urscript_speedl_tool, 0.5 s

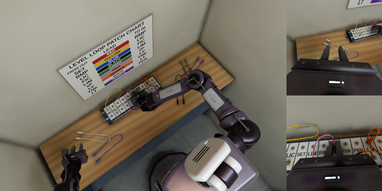R -133 1258 530, -46 61 65, 82 0 58, 10. L -399 1082 157, -19 70 69, 96 0 26, 29. Base. Camera 1319, -5 93 38, 100 5 0

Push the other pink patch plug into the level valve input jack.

speedl(in_tool([0.002, 0.000, -0.013, 0.00, 0.00, 0.00]), a=5) # right
rq_move(207) # right
speedl(in_tool([0.000, 0.000, -0.001, 0.00, 0.00, 0.00]), a=5) # left
rq_move(189) # left
set_base([0.000, 0.000, 0.000])
